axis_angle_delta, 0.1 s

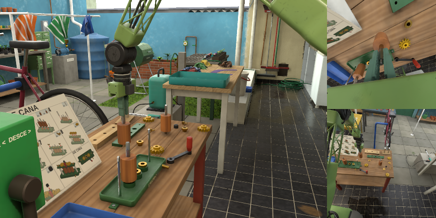R 870 26 177, 0 0 -100, -6 -100 0, 11. Base. Camera 252 892 524, 44 -85 -29, -89 -46 0

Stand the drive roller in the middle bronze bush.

position: -3.4 3.4 1.0; rotation: 0.00 0.02 1.00 3.1; gripper: 0.0
base: 0.0 0.0 0.0
